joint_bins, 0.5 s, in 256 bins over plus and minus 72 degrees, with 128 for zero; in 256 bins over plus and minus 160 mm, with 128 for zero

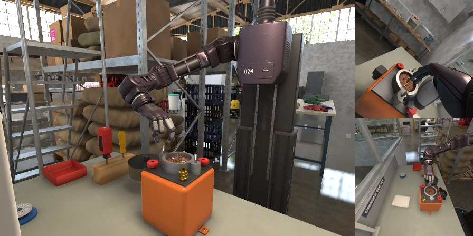R joints 53 48 -62 79 113 -67 -76, 489 -156 239, 0 19 -98, 0 98 19, 40, tips 12 13 104, 20 65 106, 5 66 105, -8 34 55, -18 33 50. Torso joints 785. Base. Camera 906 220 409, -78 -60 -18, -61 79 0

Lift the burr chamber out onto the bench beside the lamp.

122 122 128 117 127 130 118 126 128 128 128 128 128 128 128 128 128 128 128 128 128 128 128 128 128 128 128
